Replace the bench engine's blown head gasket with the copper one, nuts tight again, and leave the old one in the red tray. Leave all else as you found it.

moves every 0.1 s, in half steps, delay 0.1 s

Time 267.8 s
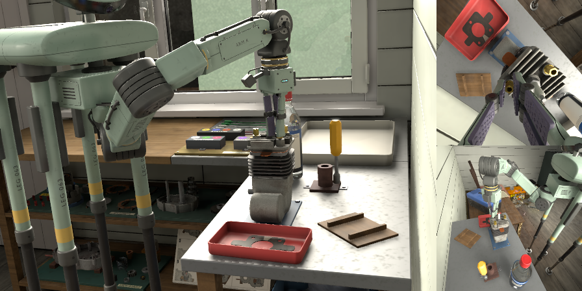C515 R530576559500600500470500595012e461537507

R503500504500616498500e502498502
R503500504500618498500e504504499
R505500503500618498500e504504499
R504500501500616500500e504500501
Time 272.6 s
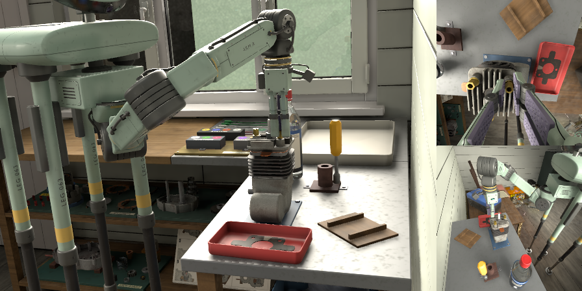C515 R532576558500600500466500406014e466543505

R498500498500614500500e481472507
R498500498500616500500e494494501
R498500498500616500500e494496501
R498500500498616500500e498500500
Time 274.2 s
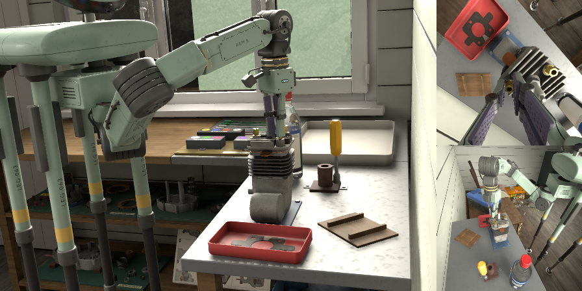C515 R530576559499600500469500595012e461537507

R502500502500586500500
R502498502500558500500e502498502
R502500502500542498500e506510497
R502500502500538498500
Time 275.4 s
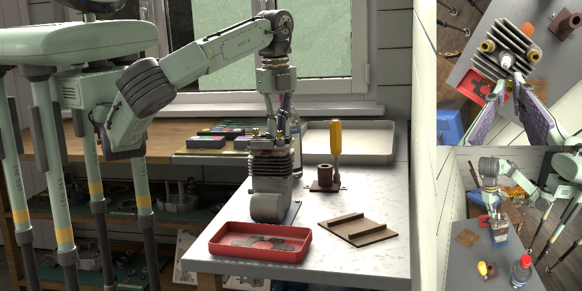C515 R531576560499600500598501521012e462538507

R504500499500616498500e497490505
R504500499498608500500
R504500499500570500500
R502500500500526498500
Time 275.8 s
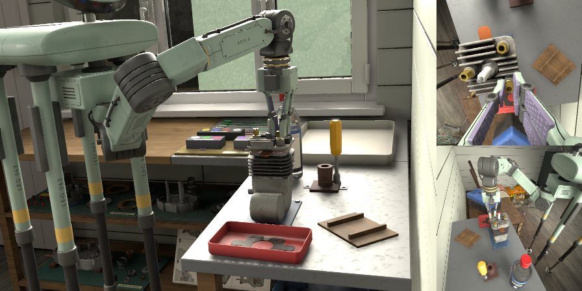C515 R532576560499600500583500444012e460534508

hold
R500500500500500500500
R500500500500494500510
R500498500500466500507
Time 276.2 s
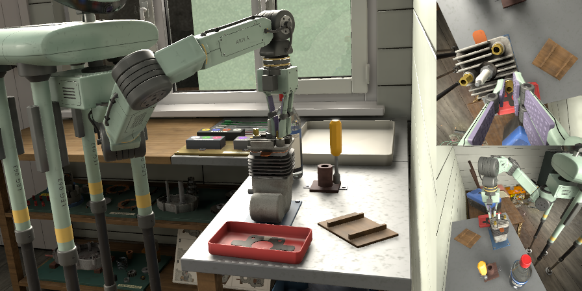C515 R532576560500600500582500442012e460534508

R500498500500432500500
R498498500500404500500
R498498500500390500500e526548486
R498500500500386500500
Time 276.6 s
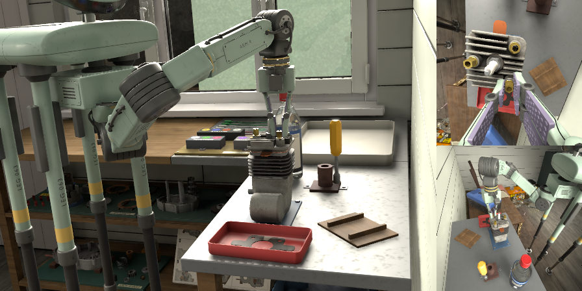C515 R532576560500600500600500491016e463540506

R496502499500384500500e513524494
R496500499500384500500e504510497
R497498496500386500500e500500500
R500500498500384502500e498500500
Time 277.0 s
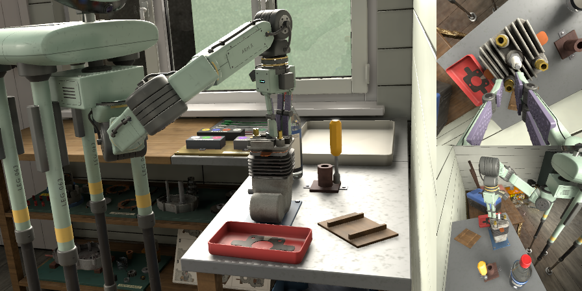C515 R531576560500600500573500568020e466546505

R499500496500386500500e496496501
R497500496500384500500e496498499
R499500496500386500500e496496499
R501502496500384500500e502504500
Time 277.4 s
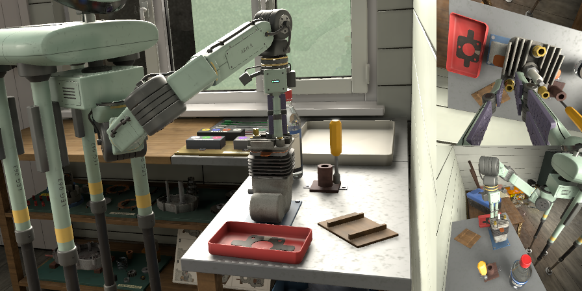C515 R531576559500600500499500600020e466546504

R502500498500386500500e500500500
R502500498500386500500e504502501
R502498498498384500500e502500502
R502500498500386500500e496492503
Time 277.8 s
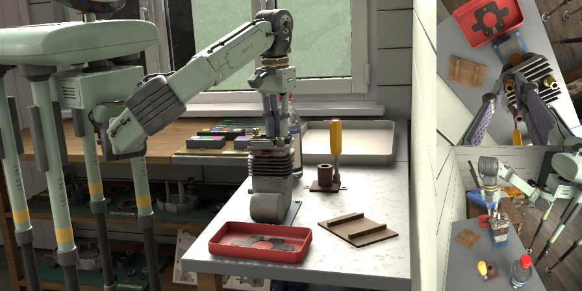C515 R531576558500600500426500567020e466546504

R504500499500384500500e500496502
R504500499500386500500e502500500
R504500499500386500500e502500502
R502500502500386500500e504502501
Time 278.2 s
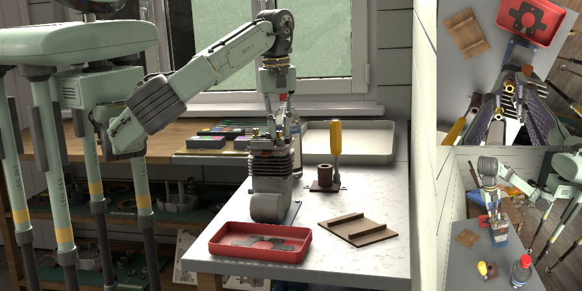C515 R532576558500600500400500490020e466546504

R502500502500382500500e502498502
R502500502500382500500e504500501
R502500502500382500500e504500501
R503500504500384500500e502498502
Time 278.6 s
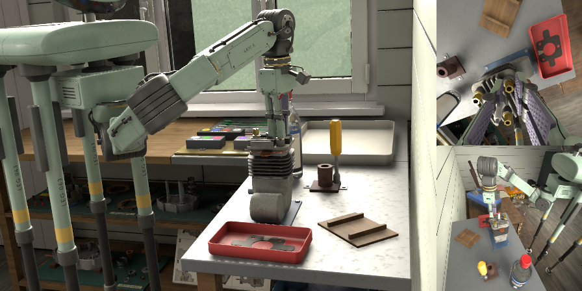C515 R532576558500600500441500419020e467546505

R501500504500394500500e504502501
R501500504500430500500
hold
R500500500500496500500
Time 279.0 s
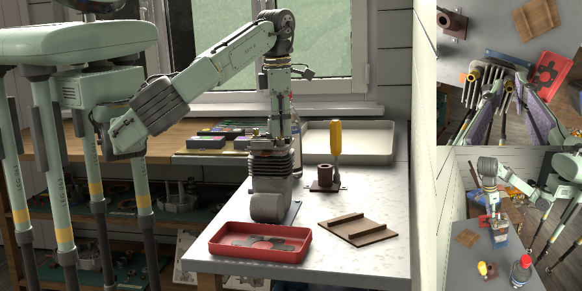C515 R533576559500600500499500400020e468547505

hold
R500500498500506500489
R500500498500536500500e486478504
R500500498500570500500
R498498498500594500500e473456510
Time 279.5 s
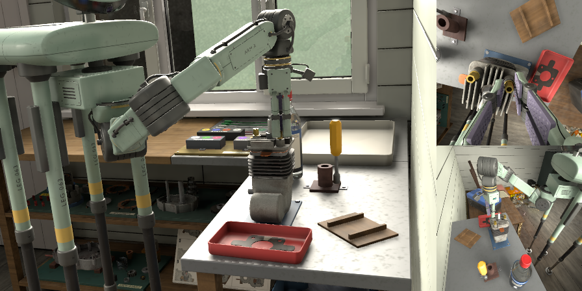C515 R532576559500600500489500401016e467545505

R498498498500606500500
R498498498500612500500e481472507
R498498498500614500500e494494501
R496498501500616500504e494494501
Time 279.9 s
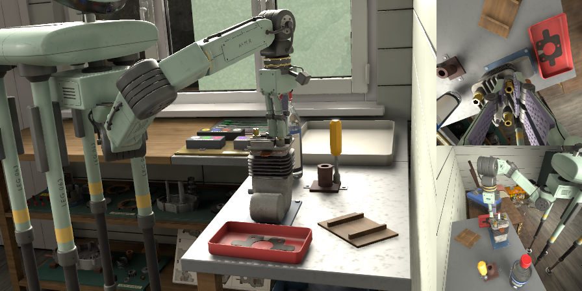C515 R532576558500600500425500434014e462538507

R496498501500612500500e498500498
R498498502500586500500
R498498502500558500500e498496502
R500498502500540500500e502504500
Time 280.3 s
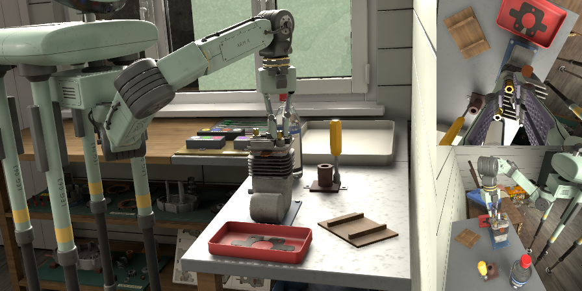C515 R531576558500600500400500504014e461537506

R500498502500538500500e507514495
R500498502500538500500
R500498502500542498500
R500498502500568498500e496496501
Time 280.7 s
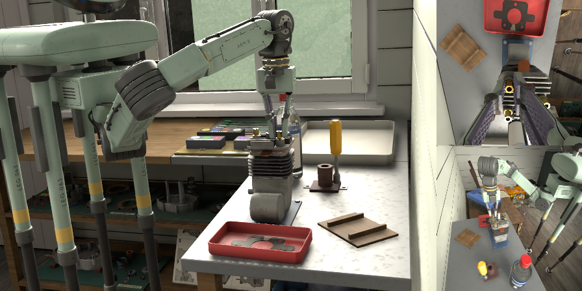C515 R531576558499600500405500532014e461538506

R501498504500592498500e502504500
R501498504500582500500e506510497
R502498502500554500500
R502498502500542498500
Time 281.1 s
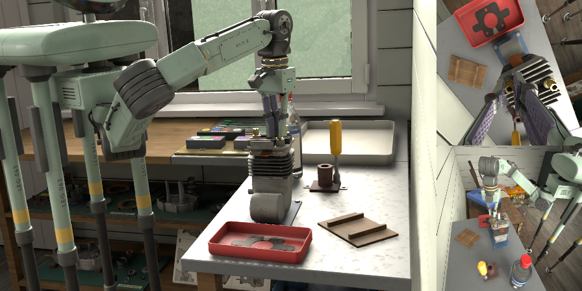C515 R530576558499600499435500576014e461538506

R502498502500538498500
R502498502500538498500e500500500
R502498502502544498500e505510495
R502498502502568498500e506508497
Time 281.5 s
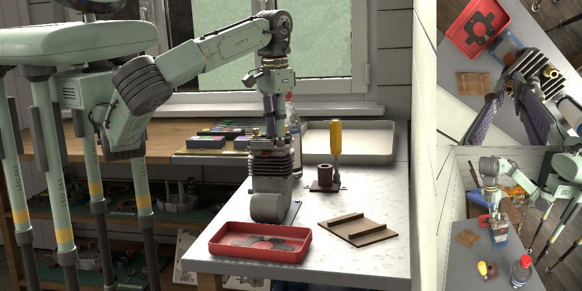C515 R530576558499600499460500592014e460537507

R503498504500592498500e502500502
R503498504500582500500e504502501
R504498501500558500500e508510497
R504498501500542498500
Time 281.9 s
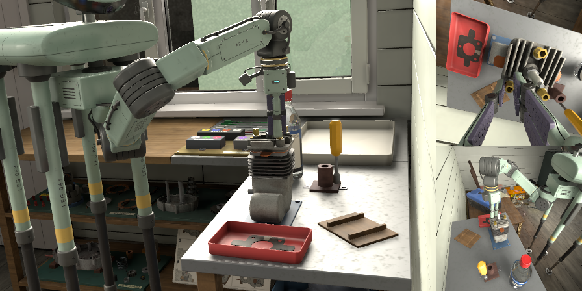C515 R530576559499600500513500599014e461538507

R504498501500538498500
R504498499500538498500
R504498499500544498500e500500500
R504498501500568498500e506506499
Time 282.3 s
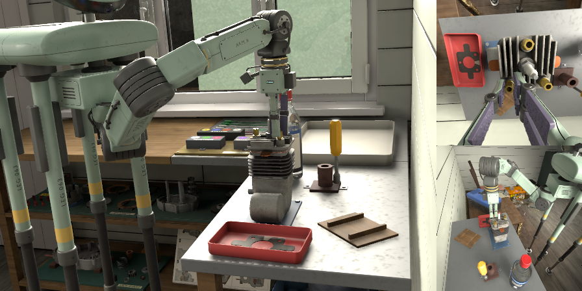C515 R530576559499600500541500591014e461537507

R504498501500596498500e506506499
R506498501500612498500e504500501
R506498499500618498500e502498502
R506498499500616498500e502498502
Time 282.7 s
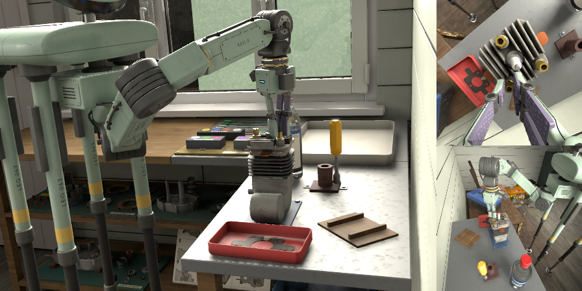C515 R531576560499600500587501550014e462538507

R506498499500618498500e497490505
R506498497500618498500e497488507
R504498497498608500500
R502498498498568500500
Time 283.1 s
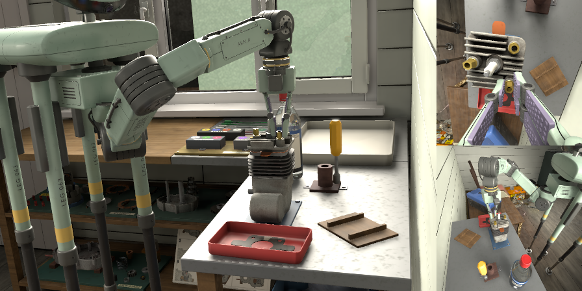C515 R532576560500600500595500469014e461536507

hold
R500498498500504498500
hold
hold
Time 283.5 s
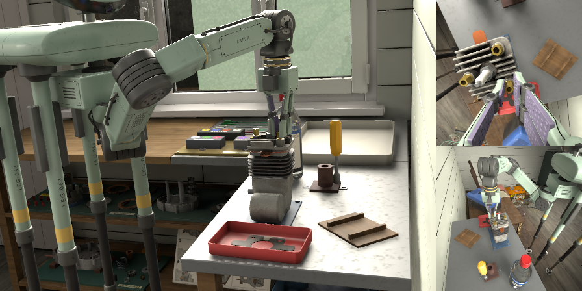C515 R532576560500600500581500442014e460533509

R500498500500464500510
R498498500500428500505
R498500500500402500500
R496502501498390500500
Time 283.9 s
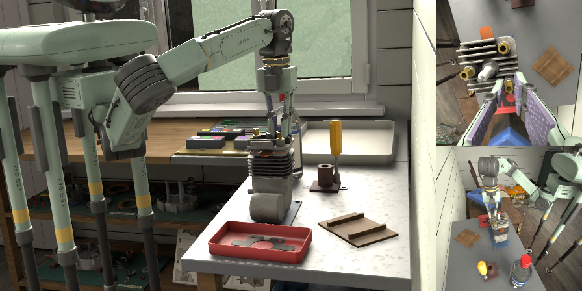C515 R532576560500600500593500462019e462537507

R496500501498386500500e529546489
R498500498500384502500e512520496
R498500498500384502500e504508499
R498500498500384500500e498502498
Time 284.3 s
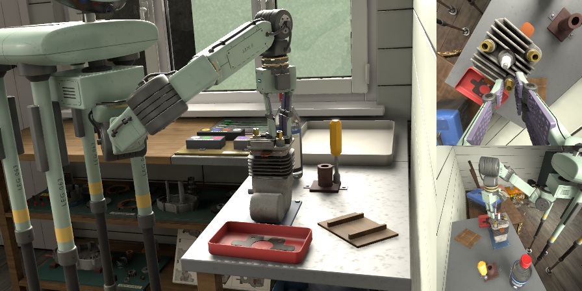C515 R531576560500600500591500541019e466546505

R498500498500382500500e498500498
R499500496500386500500e496498499
R499500496500384500500e496496501
R499500496500384500500e496496501
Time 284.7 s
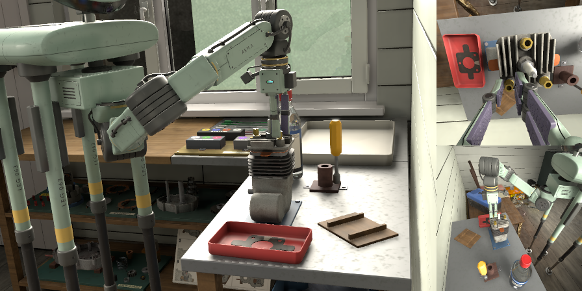C515 R531576559500600500531500595019e466546504

R499500496500384500500e502504500
R501500496500384500500e500500500
R502500498500384500500e502502500
R502500498500382500500e502500500
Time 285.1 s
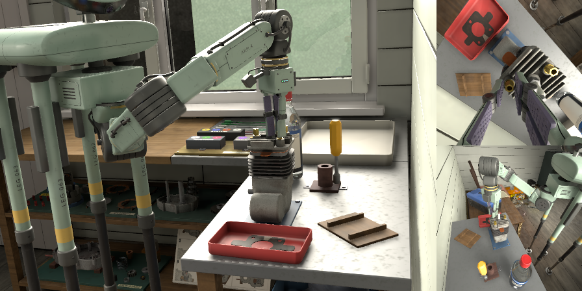C515 R531576558500600500451500587019e466546504

R504500499500384500500e498492502
R504500499500386500500e500496502
R502500500500386500500e502500502
R504500499500384500500e502500502
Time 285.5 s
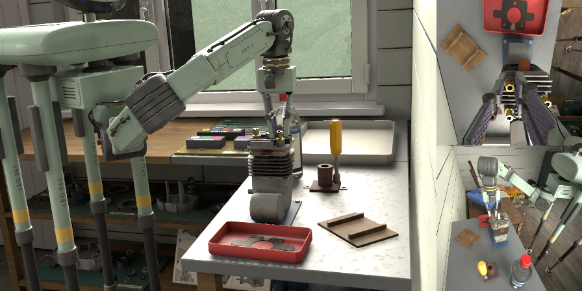C515 R531576558500600500402500521019e466546504

R504500501500384500500e506504501
R502498502500384500500e502498502
R502498502500384500500e504500501
R502500502500382500500e502498502
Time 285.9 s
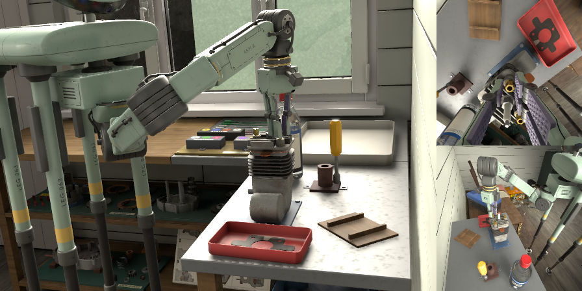C515 R532576558500600500418500443019e467546505

R503500504500384500500e502498502
R501500504500390500500e502500502
R500500502500432500500
R500500500500472500500
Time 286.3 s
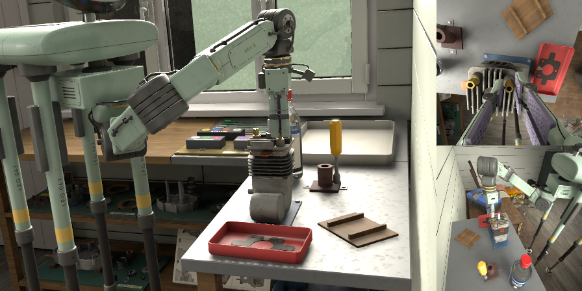C515 R532575559500600500486500401019e467546505

R500500500
hold
R500500500500506500488
R500500498500534500500e488484502
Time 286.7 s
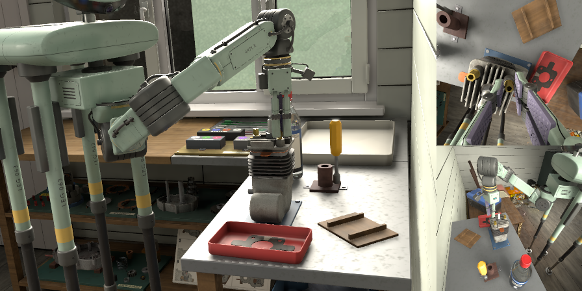C515 R532576559500600500499500400019e468547505

R500500498500566500500
R498500498500590500500e473458508
R498500498500606500500
R498500498500614500500e479470507
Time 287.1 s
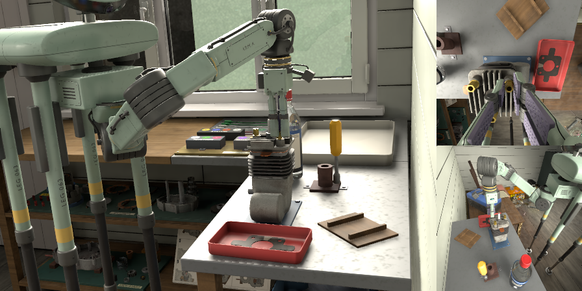C515 R532576558500600500459500409014e464542506

R498500498500616500500e488484504
R498500500500614500500e494494501
R496500501500616500500e500504498
R496500501500614500500e498500500
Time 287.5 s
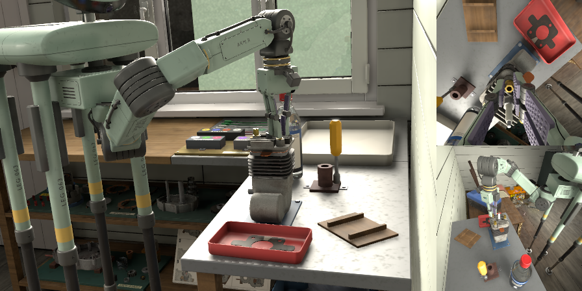C515 R532576558500600500405500469014e461537507

R498500502500616500500e498498500
R498500502500616500500e502504498
R499500504500610500500e506508497
R501500504500584500500e508512497
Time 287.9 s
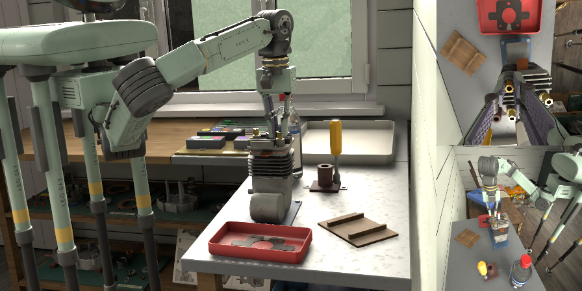C515 R531576558500600500413500549014e460537506

R500500502500558500500
R502500502500542498500
R502500502500540498500
R502500502500538498500e502500500
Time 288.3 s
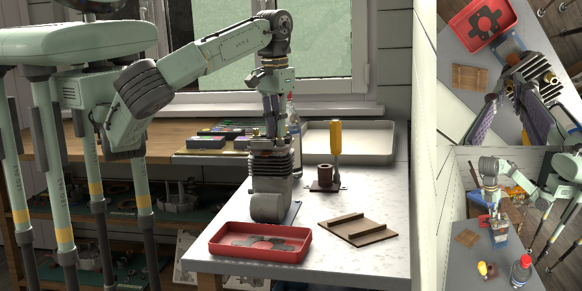C515 R530576558500600500446500584014e461538506

R502500502500542500500e508510497
R503500504500568500500e508508499
R503500504500598498500e498496502
R503500504500614498500e500498502
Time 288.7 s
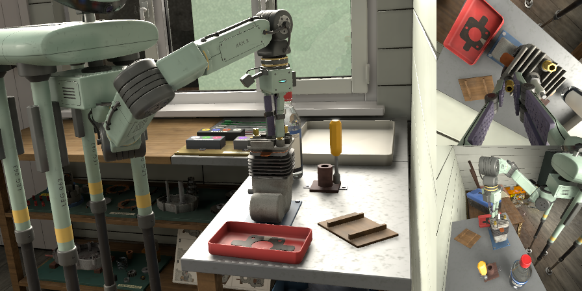C515 R530576559499600500479500598014e461538506

R505500503500614498500e506504501
R505500503500614500500e503496504
R504500501500616500500e503496504
R504500501498616498500e504502499
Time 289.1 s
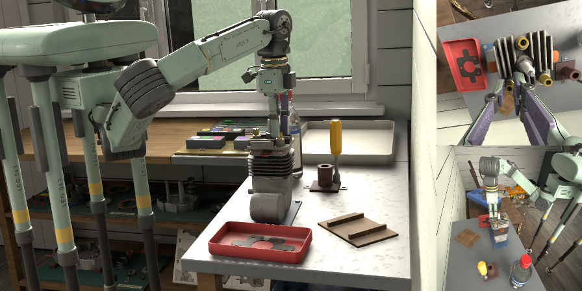C515 R530576559500600500558500582014e461537507

R506500501498608498500e504500501
R504500499500568500500
R502500500500526500500
R502500498
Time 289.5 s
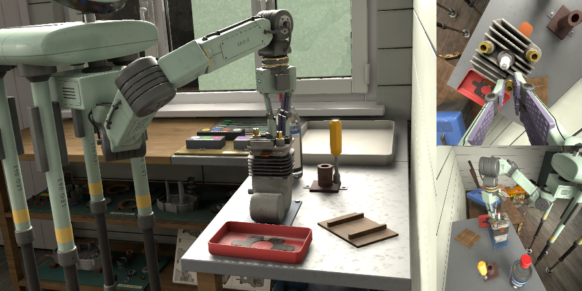C515 R531576560500600500597500525014e461537507

hold
R502500498500498500510
R502500498500490500505
R500500500500474500500
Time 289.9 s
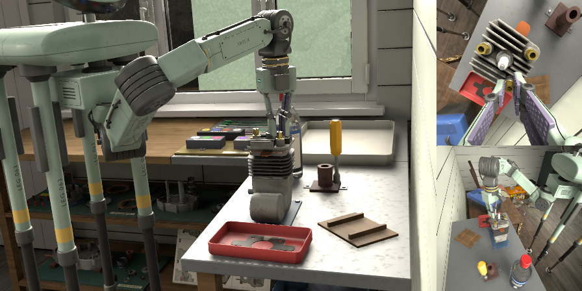C515 R531576560500600500597500523015e461537507

R498500500500438500500
R498500498500404500500
R497500496500386500500e526548488
R497500496500384500500e511522494
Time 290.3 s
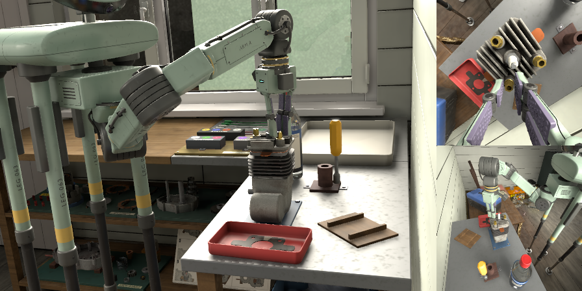C515 R531576560500600500580500560019e465543505

R498498498500384500500e504508497
R500500498500384500500e500500500
R501500496500384500500e494492501
R501500496498382500500e498496500
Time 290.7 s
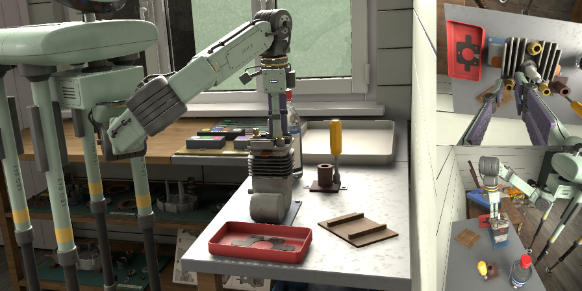C515 R531576559500600500510500599019e466546504

R502500498500386500500e500500500
R502500498500386500500e500500500
R502500498500386500500e502504500
R502500498500392500500e498496502
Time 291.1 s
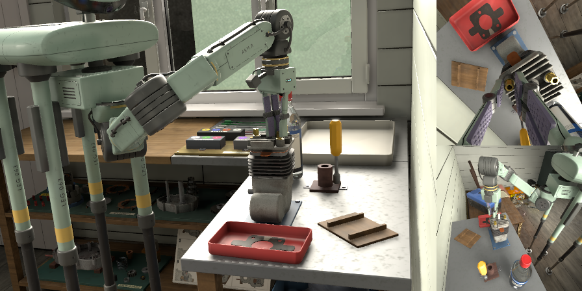C515 R531576558500600500433500574019e466546504

R502500500500430500500e496492503
R500498500500474500500
hold
R500500500500500500500
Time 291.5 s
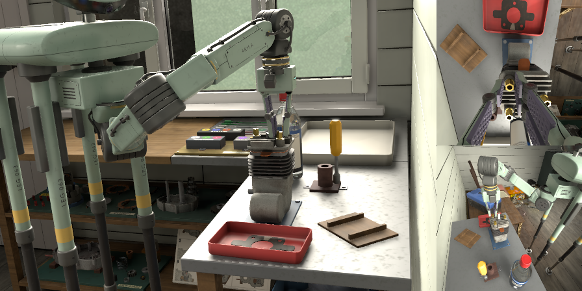C515 R531575558500600500405500531019e465545505

R500500500500500500481
hold
hold
hold
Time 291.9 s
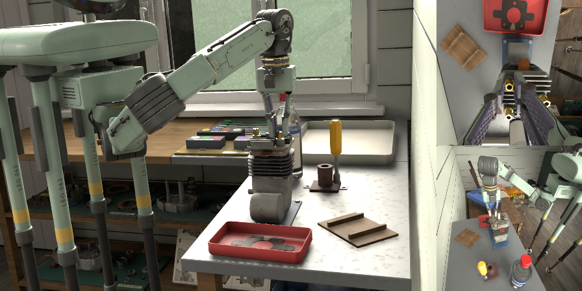C515 R531575558500600500405500531013e466545505

hold
hold
R500500500500502500500
R500500500500510500500
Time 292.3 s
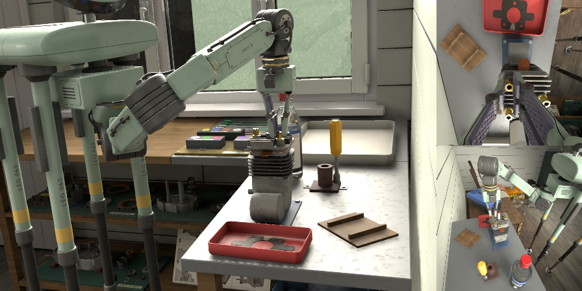C515 R531575558500600500405500531012e465545505

R500500500500524500500
R500500500500560500500e481470507
R498500500500592500500
R498500500500590500500e474454514
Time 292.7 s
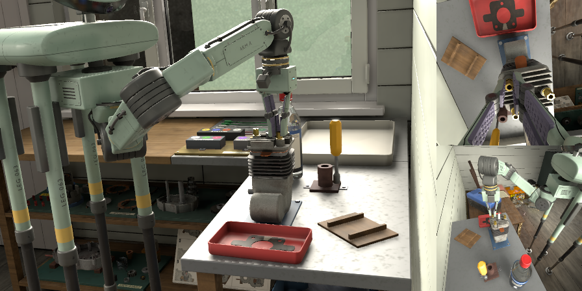C515 R531575558500600500419500558012e464543505

R498500500498574500500e489478506
R500500502498564500500e502498502
R500500502500562500500
R500500502500562500500e502506498
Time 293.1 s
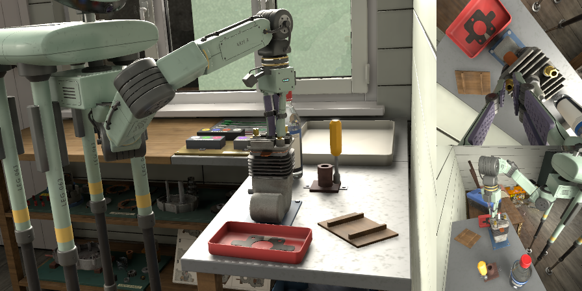C515 R531576559500600500460500592012e461538506

R500500502500564500500
R500500502500562500500e502504498
R500500502500560500500e504508497
R500500500500500500500e500500500
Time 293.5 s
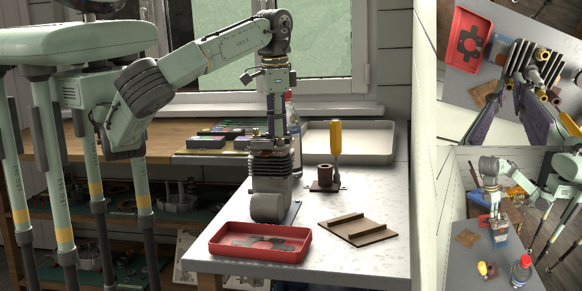C515 R531575559500600500503500600013e461538507

hold
hold
hold
hold
R500500500500500500511
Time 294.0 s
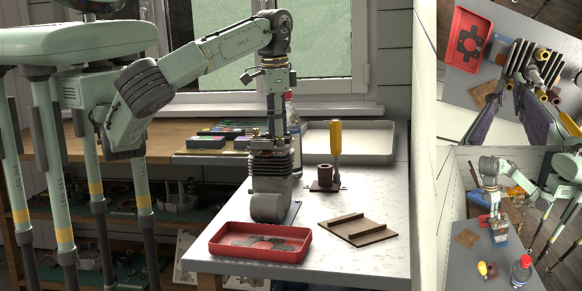C515 R531576559500600500498500600012e461538507

hold
hold
hold
hold
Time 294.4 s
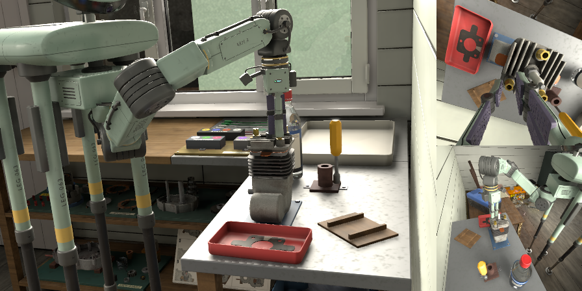C515 R531576559500600500498500600024e461538507

R500484500
R500460500
R500438500
R500426500e501466522
